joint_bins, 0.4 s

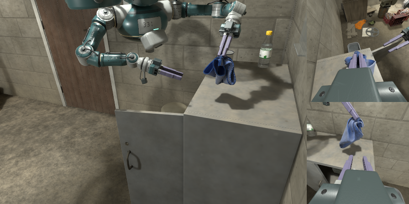R joints 47 42 -78 113 10 -19 47, 394 31 1035, 56 77 -31, 81 -58 0, 31. L joints 84 58 -77 82 113 -58 -37, 479 188 1132, 43 -60 -67, -81 -58 0, 7. Torso joints 644. Camera 1237 -397 1435, -82 29 -49, 36 93 -7

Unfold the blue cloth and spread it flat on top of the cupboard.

128 128 128 128 128 128 128 98 128 128 128 128 128 128 128 12 128
